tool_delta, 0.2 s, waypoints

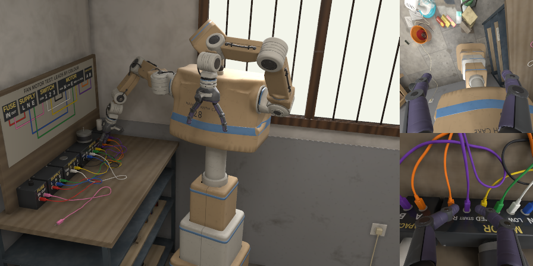R -520 916 2011, -36 93 8, -21 0 -98, 29, tips 0 -22 146, 0 24 147. L 42 529 1357, 0 100 0, -90 0 44, 126, tips 0 75 146, 0 -74 147. Base. Camera 981, 1 38 92, 100 -3 0

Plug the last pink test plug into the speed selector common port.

R504527466500500500512t500493500i500505500 L500500500500500500500 B501500500
